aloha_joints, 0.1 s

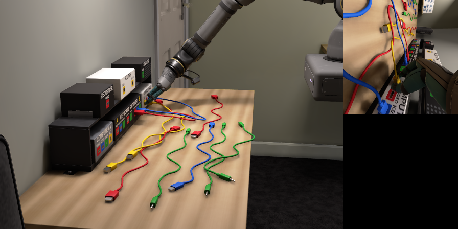R joints 19 69 7 72 -100 -42 -6, 646 -10 801, 68 -1 -73, 3 100 2, 10, tips 14 23 105, 13 56 105, 5 36 59. Torso joints 580. Base. Camera 320 1387 1165, 17 -95 -28, -98 -18 -1
[0.325, 1.204, 0.125, 1.261, -1.746, -0.727, -0.096, 0.13, 0.014, 0.023, 0.105, 0.013, 0.056, 0.105, 0.005, 0.036, 0.059, 0.580, 0.000, 0.000, 0.000]

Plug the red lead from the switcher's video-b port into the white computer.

[0.325, 1.203, 0.127, 1.264, -1.745, -0.726, -0.099, 0.12, 0.014, 0.023, 0.105, 0.013, 0.054, 0.105, 0.005, 0.036, 0.061, 0.580, 0.000, 0.000, 0.000]
